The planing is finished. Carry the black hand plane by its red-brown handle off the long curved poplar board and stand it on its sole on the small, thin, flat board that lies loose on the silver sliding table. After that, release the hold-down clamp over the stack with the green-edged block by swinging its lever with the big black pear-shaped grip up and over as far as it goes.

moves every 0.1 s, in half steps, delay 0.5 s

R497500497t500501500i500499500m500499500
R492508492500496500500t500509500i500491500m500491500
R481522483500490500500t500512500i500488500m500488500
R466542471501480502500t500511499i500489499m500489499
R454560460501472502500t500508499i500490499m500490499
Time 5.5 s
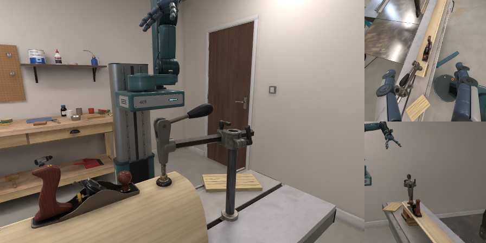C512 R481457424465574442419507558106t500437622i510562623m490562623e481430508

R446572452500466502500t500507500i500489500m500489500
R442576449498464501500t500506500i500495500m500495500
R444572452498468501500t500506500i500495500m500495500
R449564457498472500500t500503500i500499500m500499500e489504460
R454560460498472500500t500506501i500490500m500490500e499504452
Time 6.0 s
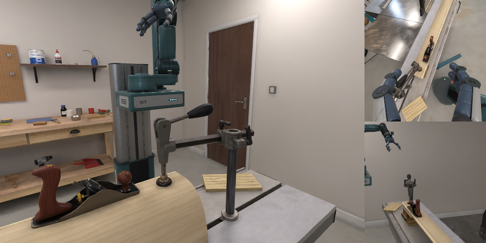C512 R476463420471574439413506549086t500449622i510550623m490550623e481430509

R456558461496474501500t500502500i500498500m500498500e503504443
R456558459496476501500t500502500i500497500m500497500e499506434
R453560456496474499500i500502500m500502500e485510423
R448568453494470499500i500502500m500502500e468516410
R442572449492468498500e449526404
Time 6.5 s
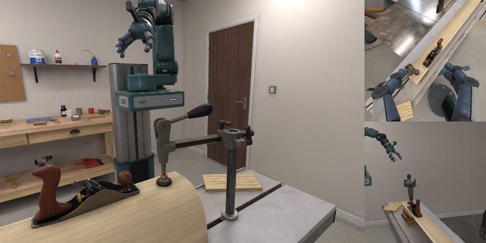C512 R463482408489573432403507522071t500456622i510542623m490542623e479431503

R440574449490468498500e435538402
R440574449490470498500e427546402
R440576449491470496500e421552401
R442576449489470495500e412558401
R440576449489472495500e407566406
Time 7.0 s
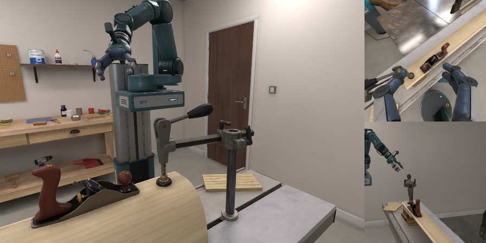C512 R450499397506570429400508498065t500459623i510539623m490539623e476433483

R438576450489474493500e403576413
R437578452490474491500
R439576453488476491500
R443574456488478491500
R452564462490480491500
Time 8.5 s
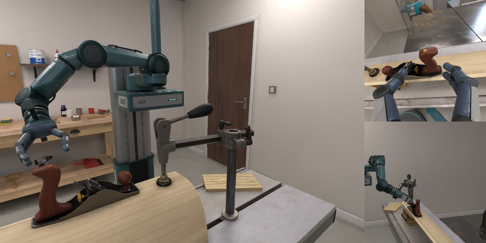C512 R416545367556550433419514443066t500459623i510539623m490539623e422481429

R536536461
R534534461
R531530464
R533528465
R530526468
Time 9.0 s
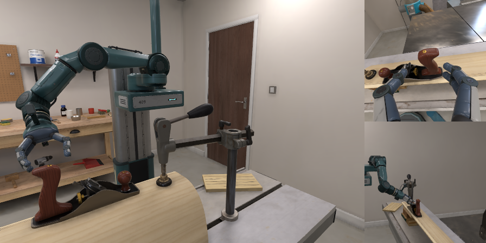C512 R419549363556550433419513443066t500459623i510539623m490539623e423483428

R524520475
R516512483
R508504494
hold
R499498504498500500500
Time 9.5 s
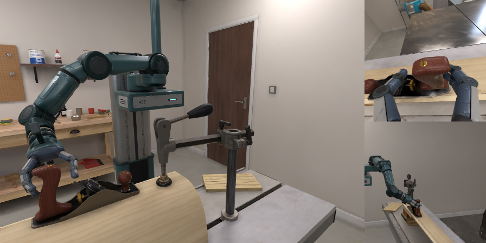C512 R428558352556550434419514442066t500459622i510539623m490539623e427491421

hold
R500498502
hold
hold
R499496504
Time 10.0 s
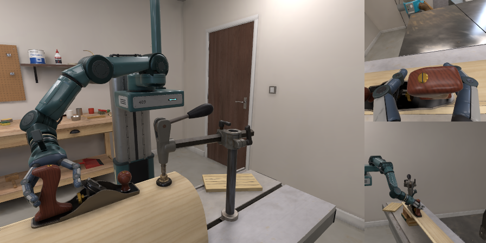C512 R431560349556550433419513443066t500459623i510539623m490539623e429494418

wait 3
Rt500503501i500499500m500499500
Rt500518504i500496502m500496502
Rt500538504i500484507m500484507
Rt500554496i500473507m500473507
Rt500557484i500472505m500472505
hold
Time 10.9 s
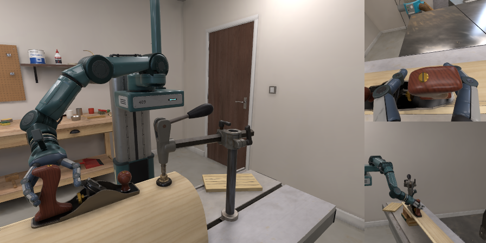C512 R431560349556549433419513443066t500459623i510539623m490539623e429494418

Rt500536481i500486499
Rt500539478i500482498m500466499
Rt500543475i500478497m500461498
Rt500547472i500476497m500458498
Rt500549468i500474497m500453496
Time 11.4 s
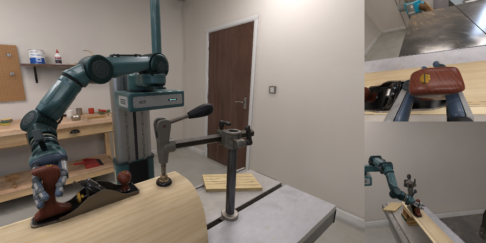C512 R431560349556549433419513443018t500498628i510523632m490538631e429494418

Rt500550468i500473496m500451495
R502496500i500469495m500447493
R502488500t500551467m500444492
R502474500i500464493m500441490
R501456502i500463492m500438488
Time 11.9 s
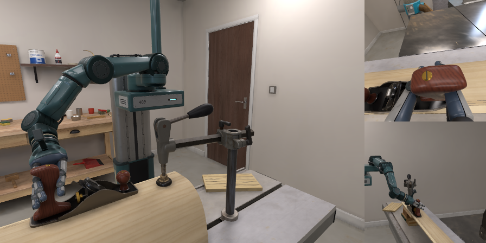C512 R431560349555549432419512443026t500494630i510526632m490542631e429494419

R500446508t500552466i500462491
R497440512t500552465i500461491m500436487
R498450510t500554464i500461490m500438487
R499470506i500459489m500437486
Rt500555463i500456488
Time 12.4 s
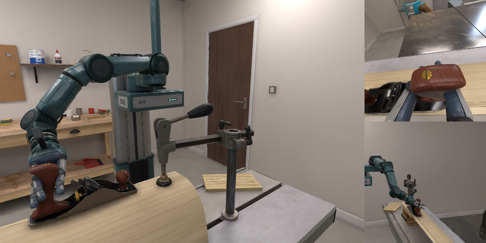C512 R431558348555549432419511442025t500494630i510525632m490542631e430493419

Ri500457487
Rm500440485
R503490507t500557462i500454486
R508478502507504497500t500557461m500439484
R515466495507510497500t500557460i500457485m500439483
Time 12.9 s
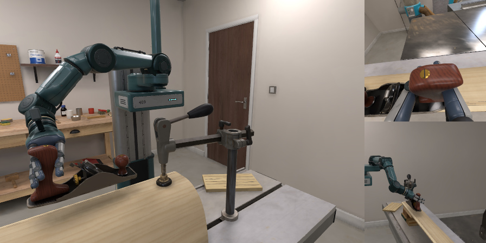C512 R431548349555548432419511442024t500491630i510522632m490537632e431485421

R529450488505516495500i500457485
R540436487505518495500t500555460m500440482
R548422489505522495500t500554460m500440482
R553414494505524495500e569434531
R555410503505524495500
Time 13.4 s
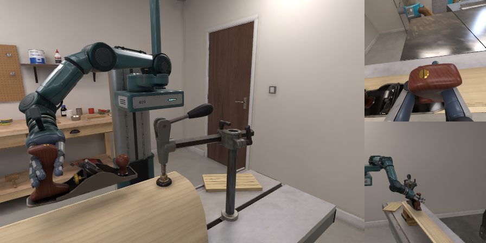C512 R432547348553549431418510444019t500493630i510519632m490534632e432484421

R555408509503524495500t500552462
R556410517503522495500i500462486m500442483
R556412524505520495500t500551463
R555414529505518495500t500552464i500462487m500443483
R556414534503518495500t500551465
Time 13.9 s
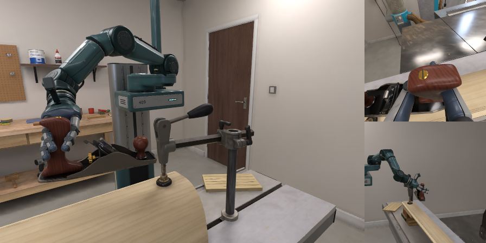C512 R443530343540548422409511461012t500497628i510515632m490532632e446471426

R557416538503516495500i500463487
R555420544503516495500
R556426550503516495500t500552465i500460487
R555428552503514495500t500551466i500461486
R556432557504512493500
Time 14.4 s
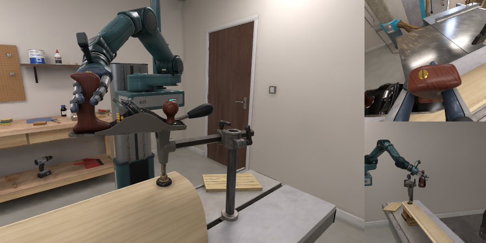C512 R458508348524547415403511479016t500494629i510517632m490532632e464454440

R556440560504512493500t500551467
R556448567501512494500
R554456568501510494500t500551468
R548468565503506495500
R538482556503506495500
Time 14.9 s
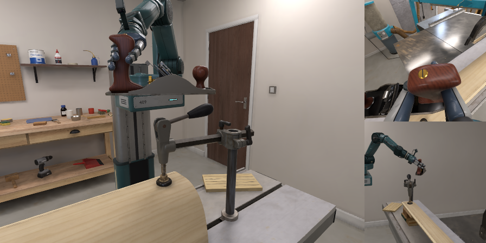C512 R473489359511547412401511494015t500494629i510517632m490532632e478440459

R535492551503506495500t500555468i500463487
R539498563504506493500t500556467
R546508577504504493500m500444484
R550520584504504493500t500557466
R550530584
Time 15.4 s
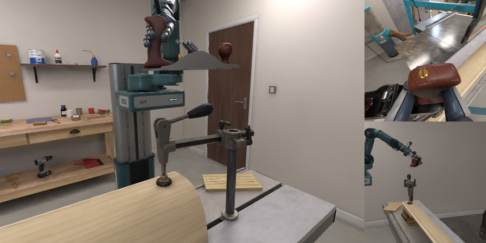C512 R489477376503546411401511503020t500488631i510515632m490531632e486432479

R547540579503502495500t500557465
R543546572
R538554566t500557464m500443483e509506512
R536558564504502493500t500555464m500442483
R532562565
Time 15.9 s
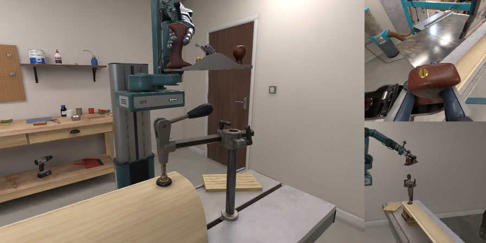C512 R501478394499546411401512508022t500488631i510516632m490532632e486430495

R531564561
R530570554t500557465
R529572552t500558464m500443482e544522488
R525572551504498493500e548530489
R521574550t500556463m500443482e554536488
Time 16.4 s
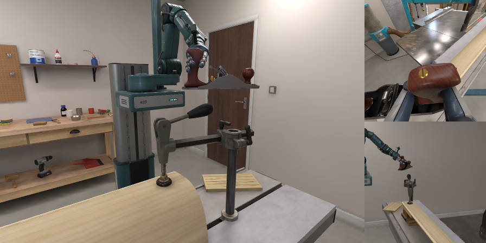C512 R514492413497546411401511509019t500490630i510516632m490531632e487431500

R521576548t500556463e560542490
R522576544e565552493
R521578540504498493500m500445483
R517580539
R516582539504498493500
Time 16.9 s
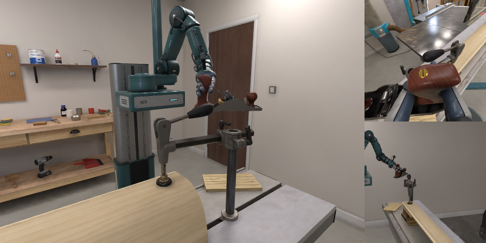C512 R522513427498546411401511508017t500492630i510516632m490530632e499436496

R516580537504498493500e558568508
R516582535504496493500t500556463m500445484
R515584532
R513584530504496491500m500445484e544584513
R512584529t500554463
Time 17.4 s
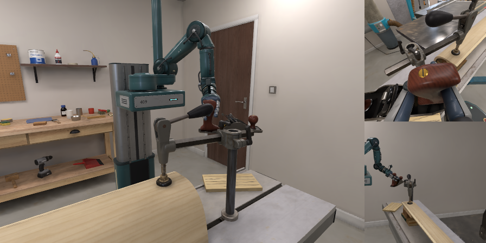C512 R529537438499546411401511507017t500491630i510516632m490530632e517452493

R510584527506496493500t500554463
R510584525m500443483
R509574523506496493500t500554463
R506562518504496493500t500554463m500443483
R505544514
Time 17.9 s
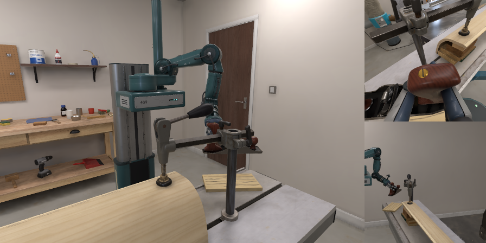C512 R534561446501546411401511504016t500493629i510516632m490532632e532475495

R502526511
R501508506t500556462
R499498504
Rt500556461
hold
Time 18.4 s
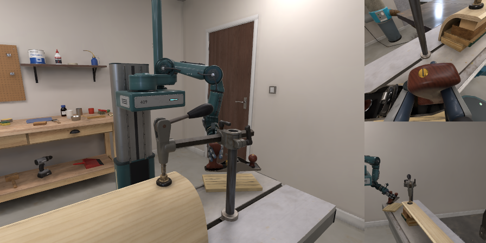C512 R537583451504546411401511501017t500492630i510516632m490531632e536498500

R497494503i500463488
R495504503t500556458
R493514503t500555460
R491520502503502495500t500556459i500458486
R491520502t500554461i500458487
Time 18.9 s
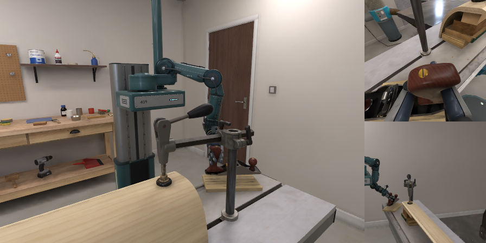C512 R538586452504546411401511501015t500494629i510516632m490530632e536502501

R493518503t500554463
R497512503i500463487
R497508503
R497508503i500463487
R498506501t500555463
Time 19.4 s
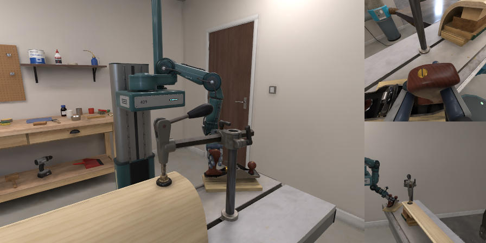C512 R537591452503546411401510502016t500494629i510518632m490530632e535506501

R500504502t500556462m500445484
R500502502
hold
Ri500465488
hold
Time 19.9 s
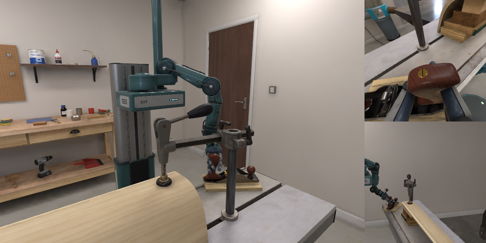C512 R536596452503546411401510502016t500492630i510515632m490530632e534511501

R499506498t500538482i500493499m500486500
Rt500523492i500501500m500490500
Rt500499500i500515500m500504499
Rt500468501i500528495m500517495
Rt500446494i500531493m500521493
Ri500531491m500517494
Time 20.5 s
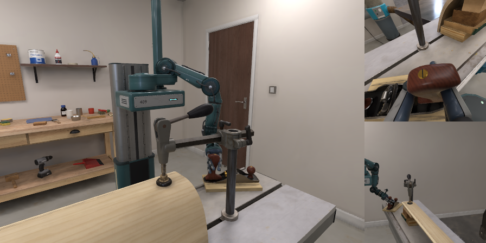C512 R536596452503546411401510502016t500493630i510516632m490531632e534512502

Rt500471493m500513495
Rt500484494
R498500500
R498498501
R496490516t500498499
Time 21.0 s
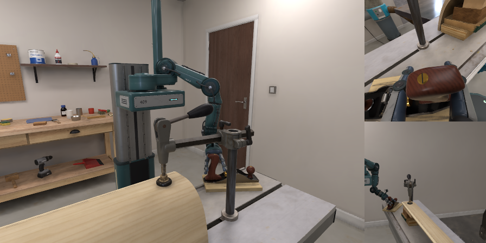C512 R536597452504547412401513502077t500459630i510548628m490554627e534512501

R498480536
R497468557
R496458569500500502500t500505500i500495500m500496499
R494442568501496513500t500513500i500487500m500488499e514442571
R492428560501490523500e514424563
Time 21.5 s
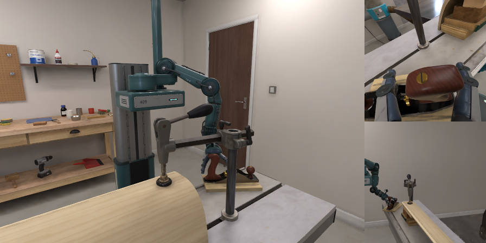C512 R536597452504547412401513502106t500436622i510563623m490563624e534512501

R498418551501486529500t500510500i500489500m500489500e509416556
R503414546502484533500t500507500i500489500m500488500
R502416535502484533500t500506500i500490500m500489500
R494418523502484533500t500506500i500496500m500495500
R485418505502484533500t500506500i500497500m500497500
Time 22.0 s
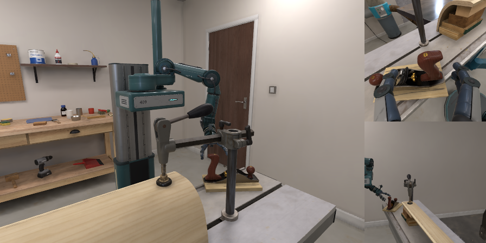C512 R535585469504548412400507500096t500444623i510554624m490554623e535503516

R478420487502484533500t500499500i500497500m500496500
R471422468502484533500t500511500i500486499m500486499
R465422455502484535500t500503500i500499500m500499500
R464426444502484535500t500510499i500494500m500495500
R464430436502484533500t500498499i500506500m500506500e457428440
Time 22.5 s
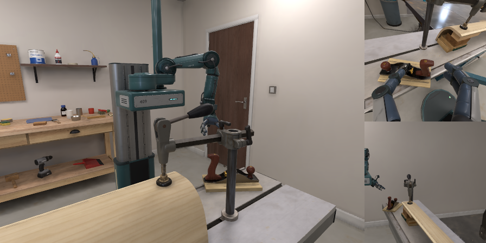C512 R535563479502551414404478484072t500455623i510542623m490541623e534479527

R466436434503486531500e442438441
R470442435501486529500t500496500m500505500e431448451
R473444430501484529500e428458456
R477444423501484531500i500501500e429458461
R483448418502484533500e440468465
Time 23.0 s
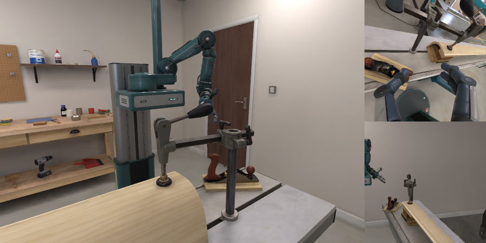C512 R527542469499554416419450469057t500463622i510535623m490535623e528456518

R492452414502484533500e454478470
R499458416502482533500e470486472
R507464419502482535500e486490472
R512472425502482535500
R513478429502482533500
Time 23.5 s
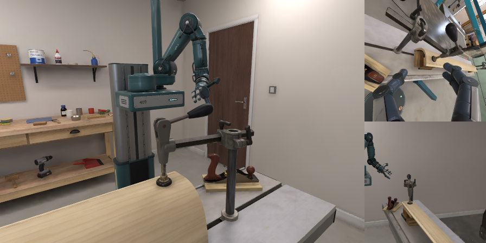C512 R520527450495556417441431458066t500459622i510540623m490539623e509441503

R505486437503482531500
R494492445503484531500
R487496458502486527500
R484498472502490519500
R485498486502494511500
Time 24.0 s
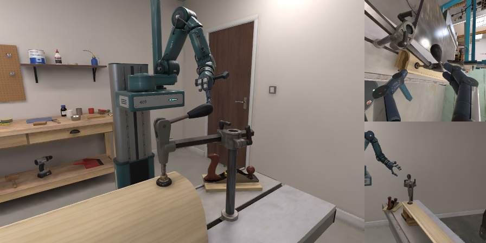C512 R521517429490556417473419449066t500459622i510540623m490539623e502437495

hold
hold
R498500500
Rt500501500i500499500m500499500
R496506491t500503500i500497500m500497500
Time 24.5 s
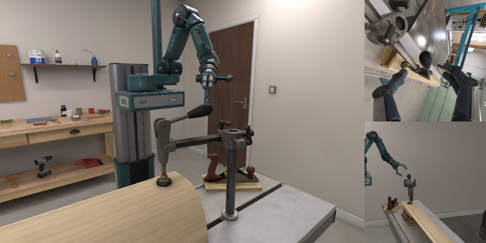C512 R520516418487555417499417445066t500459622i510540623m490539623e503437487

R493514478498498500500t500513500i500490500m500490500
R492524463498498501500t500504500i500497500m500497500
R491532453498496501500t500514498i500489499m500489499
R490534448t500497500i500501500m500501500
R491530453498498500500t500500501i500499500m500499500
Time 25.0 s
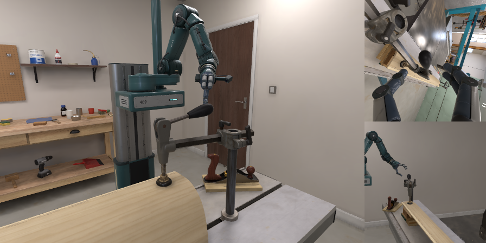C512 R520516417487555417500417445065t500460622i510539623m490539623e503437486

R493524461t500500501i500499500m500499500
R493518470500498500500t500509499i500494500m500494500
R494512480t500503499i500496500m500496500
Rt500508498i500494499m500494499
Rt500498500i500499500m500499500
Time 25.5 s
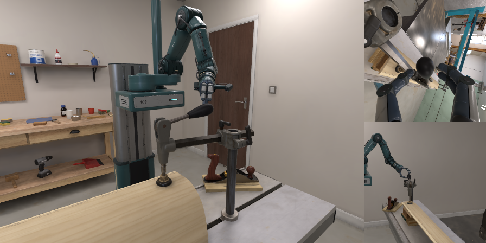C512 R518523406488553416502416446048t500469622i510531623m490531623e506442476

Rt500500501
Rt500503501i500496501m500496501
hold
Rt500505500i500495500m500495500
Rt500501500i500499500m500499500
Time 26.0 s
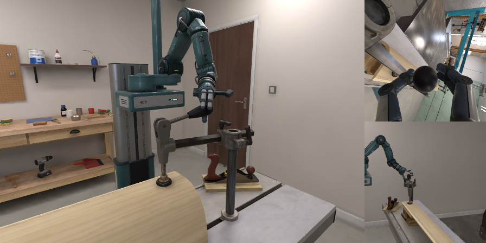C512 R517527400489553416503416446037t500475621i510527623m490526623e508446469

Rt500507499i500495499m500495499
Rt500501500i500499500m500499500
R496494499500502498500t500506498i500495499m500495499
R494488499500504492500t500499500i500499500m500499500
R492480498501504486500
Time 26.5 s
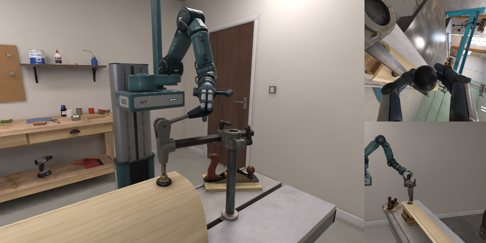C512 R517527401489553416503416446029t500479622i510522623m490522623e508445469

R488472497502506482500t500501500
R484466496501510478500
R482464496502512474500t500506499
R481464493505512472500t500507499
R480464491505512472500
R478466491505512470500t500507498
R476468490505512470500t500507498
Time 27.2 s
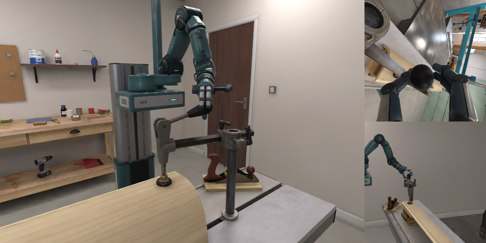C512 R517524400491555417493416445030t500475623i510519623m490519623e505443471

R474470490505514472500
R474472490505514472500t500505499
R474472490505514470500
R472472489505514470500
R468474488505516470500
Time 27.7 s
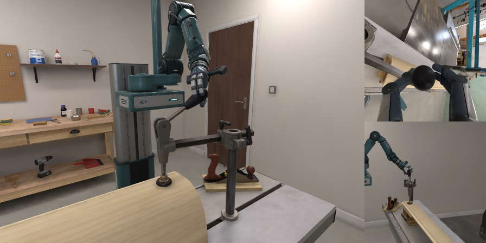C512 R513515399496559420467423445027t500478623i510520623m490520623e497437476

R468478488505516470500t500502499
R466480488507516471500t500502500
R464480487507516471500t500501500
R462482485507516469500m500498500
R462484485507516469500m500499500
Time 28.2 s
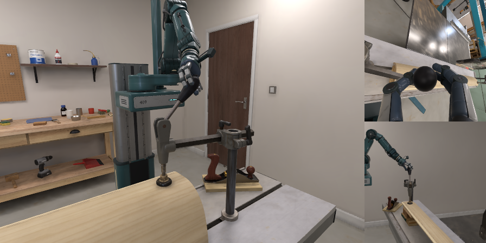C512 R507507396503563422441438448024t500481622i510520623m490521623e491433481

R462486485507516471500
R461490484507518471500
R461492483507518471500
R461494483509518471500
R459496482509518471500t500505499
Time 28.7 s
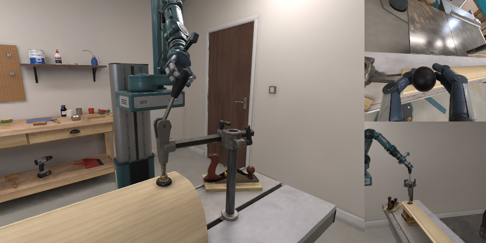C512 R499502392509566426420461455026t500479622i510520623m490520623e487433482

R459498482509516471500
R459500482511516472500t500505498
R459502484511518472500
R459504484511518472500t500505498
R461506484510516474500
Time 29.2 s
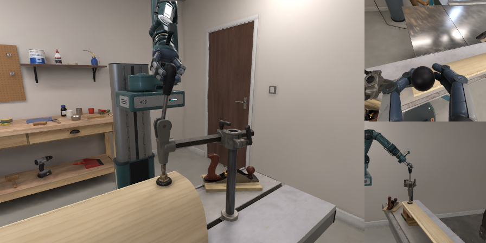C512 R491499389516568428406488468027t500478623i510520623m490520623e484434480

R462508485510516476500t500505499
R466510486509514478500t500505499
R469510491509512481500
R475508494506508485500
R479508495505506487500t500505499
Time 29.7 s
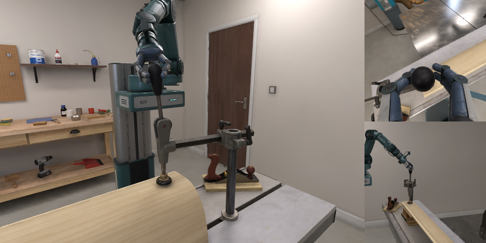C512 R481499384523569432403515483026t500479622i510520623m490520623e480435473

R479508495505508487500
R482506496504506491500
R490504500
Rt500506499
hold
